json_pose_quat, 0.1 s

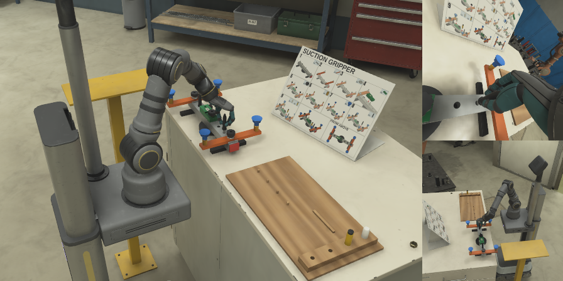R 429 181 995, 1 1 -100, 75 -66 -1, 8, tips 13 28 105, 20 48 106, 5 48 105. Base. Camera -215 -1050 1885, 35 74 -57, 90 -43 1
{"arm": {"position": [0.429, 0.181, 0.995], "rotation": [0.006, -0.912, -0.410, -0.005], "gripper": 0.008, "thumb": [0.013, 0.028, 0.105], "index": [0.020, 0.048, 0.106], "middle": [0.005, 0.048, 0.105]}, "base": [0.000, 0.000, 0.000]}

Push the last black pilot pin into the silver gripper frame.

{"arm": {"position": [0.429, 0.182, 0.989], "rotation": [0.007, -0.912, -0.410, -0.008], "gripper": 0.000, "thumb": [0.013, 0.032, 0.104], "index": [0.019, 0.045, 0.105], "middle": [0.005, 0.047, 0.104]}}
